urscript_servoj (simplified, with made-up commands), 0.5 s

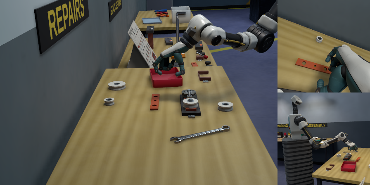R joints 20 21 87 -6 -74 60, 545 -434 104, 23 10 -97, 54 -84 4, 32, tips 16 14 109, 16 79 109, 7 43 74, -10 40 66, -22 39 59. Torso joints 441. Base. Camera 1541 541 534, -62 -71 -33, -75 66 -4
servoj([0.3437, 0.3593, 1.5137, -0.0983, -1.2851, 1.0554])
rq_move(169)
set_thumb([0.016, 0.014, 0.109])
set_index([0.016, 0.079, 0.109])
set_middle([0.007, 0.043, 0.074])
set_ring([-0.010, 0.040, 0.066])
set_little([-0.022, 0.039, 0.059])
set_torso([0.441])
set_base([0.000, 0.000, 0.0000])

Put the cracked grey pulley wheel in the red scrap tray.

servoj([0.2890, 0.3563, 1.5869, -0.1157, -1.2889, 1.1510])
rq_move(168)
set_thumb([0.015, 0.013, 0.109])
set_middle([0.007, 0.043, 0.075])
set_little([-0.021, 0.039, 0.058])
set_base([0.000, 0.000, 0.0001])
